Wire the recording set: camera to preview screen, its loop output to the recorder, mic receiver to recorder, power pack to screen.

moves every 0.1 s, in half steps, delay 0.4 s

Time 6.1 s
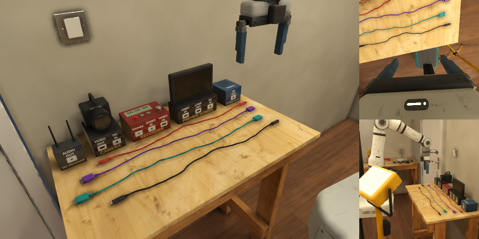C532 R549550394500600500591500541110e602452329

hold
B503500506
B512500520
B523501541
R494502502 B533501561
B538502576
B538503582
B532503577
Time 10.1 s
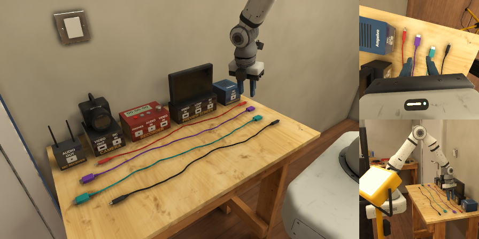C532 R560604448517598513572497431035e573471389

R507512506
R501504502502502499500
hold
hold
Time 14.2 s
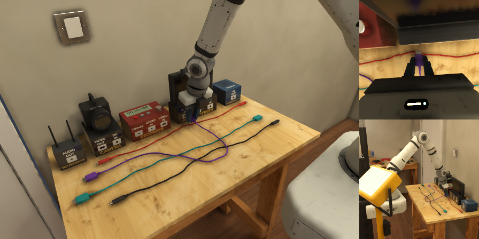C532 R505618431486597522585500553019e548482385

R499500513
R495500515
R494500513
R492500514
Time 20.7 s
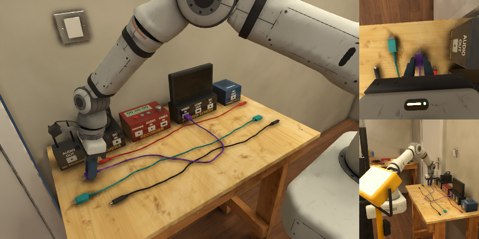C532 R429622371478596486447500585019e513508359

R506484521500566500500
R511490524500564500500
R511494524500564500500
R511498524500566500500
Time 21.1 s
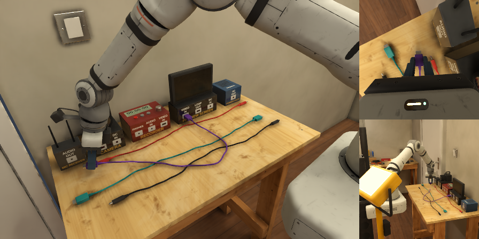C532 R430616375474597495483500599019e516502358

R513504523500566500500
R515510522500566500500
R515514522500564500500
R512514521500556500500
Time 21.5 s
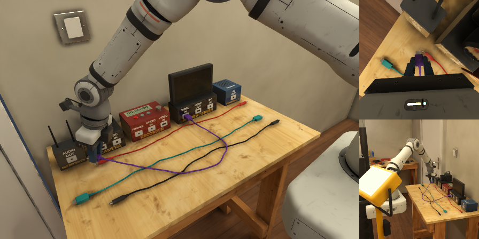C532 R432614380475597507529500596019e517499356

R510512520500546500500
R505512518500532500500
R499512515500518500500
R497506510500508500500
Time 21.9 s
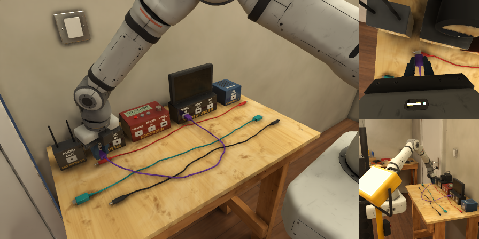C532 R435616384481597518569500573019e516501356

hold
hold
R498500507
R495500515501500502500
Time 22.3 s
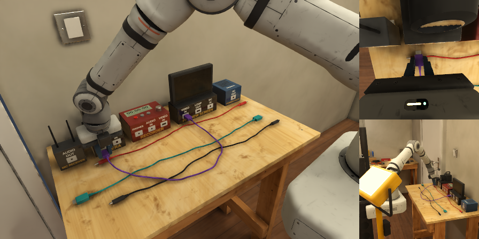C532 R436618388486597522584500554019e514504357

R494500517
R492498514
R492498512
R490498514
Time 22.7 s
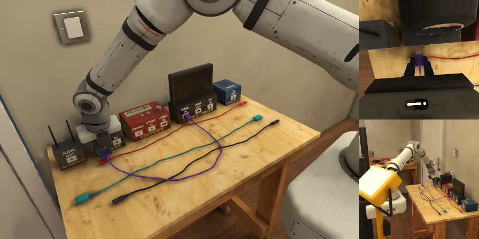C532 R435619389486597522585500553019e514504357

R488500519503500501500
R487500522505500502500
R485500527506500504500
R483500528507502506500
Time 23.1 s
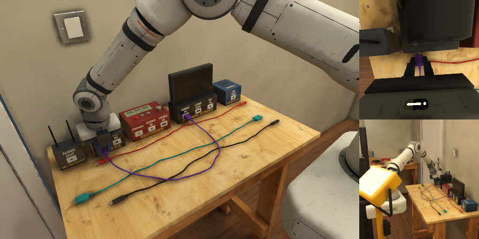C532 R434619392486597522585500553019e514506359

R485500527
R484500525
R490500519503500503500
R495500510501500504500
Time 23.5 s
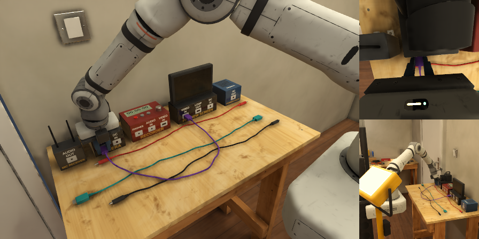C532 R433619393487597522585500553019e513508359

R499498503501500502500
R501498497
hold
R501498497500500500500
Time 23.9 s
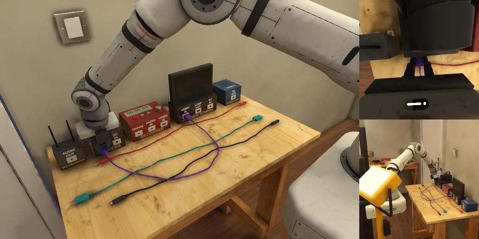C532 R433619393487597522585500553019e513508359

hold
hold
R501498497500500500515
hold
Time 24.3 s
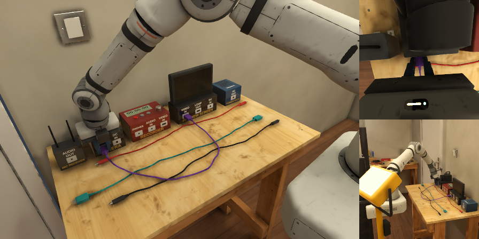C532 R433619393486596522585500553019e513507359

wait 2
R502500499
hold
R501496497
R503482490500494500500
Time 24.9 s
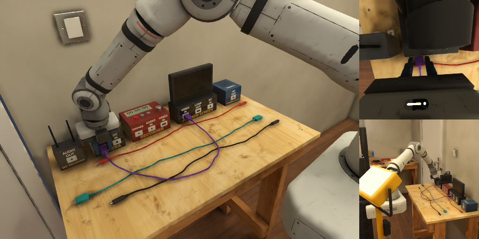C532 R433618393486596522585500553034e513507359

R504466481500488500500
R501462468500472500500
R496470456500456500500
R493478449500444500500
R494484445500438500500
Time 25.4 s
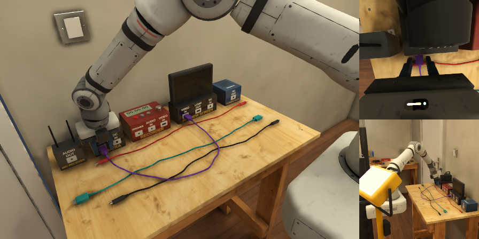C532 R434617392486596522584500554034e514505359

R494488440500436500500
R492494439499434498500
R492498439499434498500
R492502439500434500500
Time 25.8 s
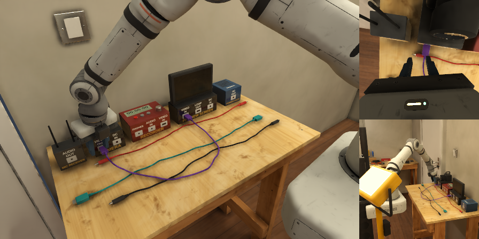C532 R433611384480596517566500575034e517499355

R494506438500436500500
R494510440500436500500
R496516446500436500500
R497520448500438500500
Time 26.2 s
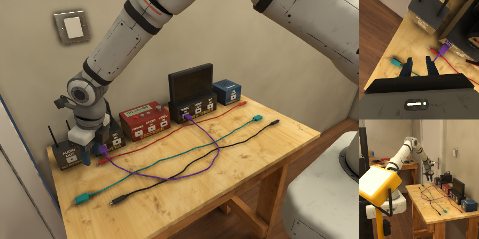C532 R432610372475597507525500597034e518496352

R498520456500446500500
R497516465500458500500
R498512477500470500500
R501508485500480500500
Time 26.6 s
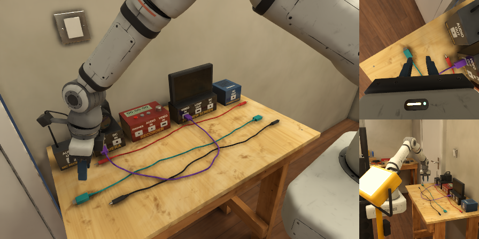C532 R431612360474597495480500598034e517496349

R502504493
hold
R500500500
hold
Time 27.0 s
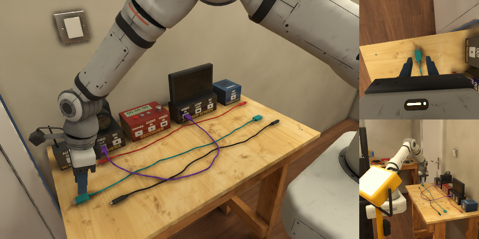C532 R430615352477597488451500587034e515500348

R498502501500500500494
R496522500
R491542499
R493546498497500499500
R497534499
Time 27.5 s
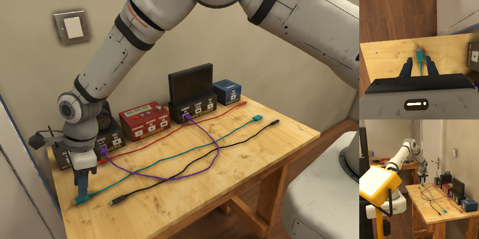C532 R431616351478597487447500585034e515500348

R501518502500500500500
R500506500500500500471
R500500500500500500500
hold
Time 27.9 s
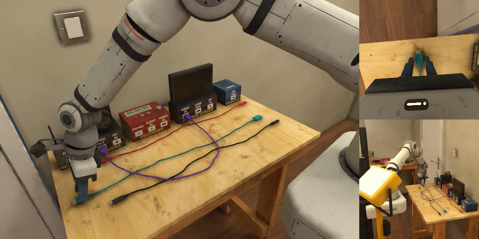C532 R429622351478597486447500585028e512505348

hold
hold
hold
R500496500500502500500
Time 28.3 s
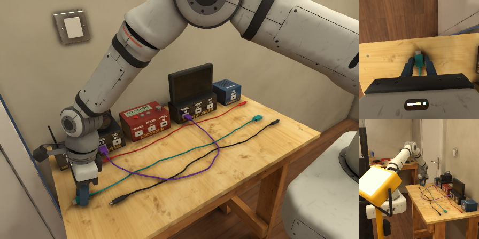C532 R429625351478597486447501585026e511507348

R499478503500508500500
R498456507500516500500
R498440518500534500500
R497438527500550500500
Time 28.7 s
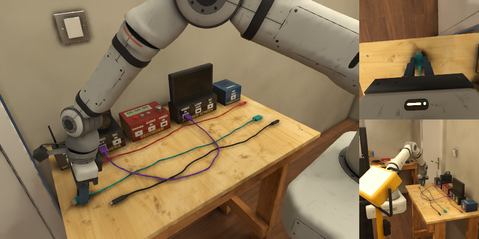C532 R429625351478597486447501585019e511507348

R494436534500564500500
R495434538500570500500
R501434542502572499500
R512438549502572499500
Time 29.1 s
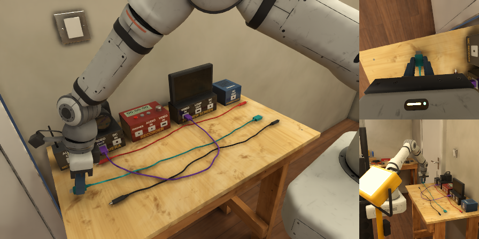C532 R429616354476597490463501593019e514502348

R531448559500570500500
R552460568500566500500
R574478577500554500500
R588496580500544500500
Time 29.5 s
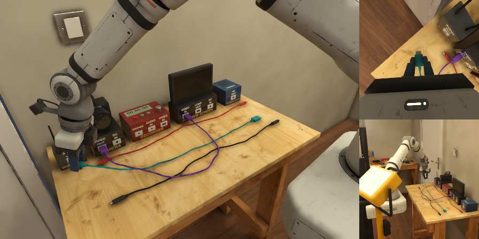C532 R428603362474597503511500599019e518494348

R598506583500536500500
R600506582499534498500
R599506580499534498500
R597508581501534497500
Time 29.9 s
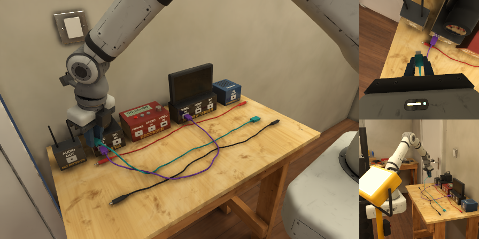C532 R440596376477596513551500586019e526486351

R597510581502532499500
R595516580500530500500
R587538576500526500500
R571564569500518500500
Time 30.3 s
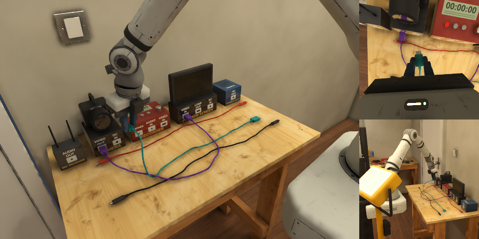C532 R460597393481597518571501571019e535479358

R551580555501510497500
R535580542
R516562530
R502538523
